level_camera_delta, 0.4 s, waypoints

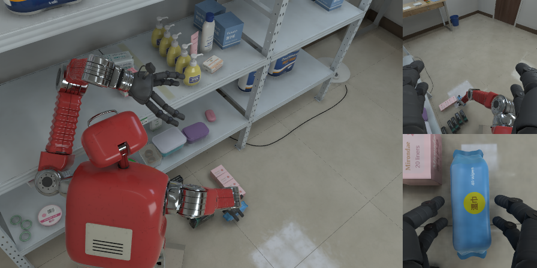R 352 1876 964, 32 92 22, 61 -2 -79, 72, tips 18 -44 147, 18 44 147, -18 43 147, -18 -44 147. L -5 747 738, 90 43 7, 3 11 -99, 126, tips 18 74 147, 18 -74 147, -18 -74 147, -18 74 147. Camera 1913, 7 77 63, 100 -9 0

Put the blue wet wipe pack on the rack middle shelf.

R501507501501500500501t500500500i500500500m500500500r500500500
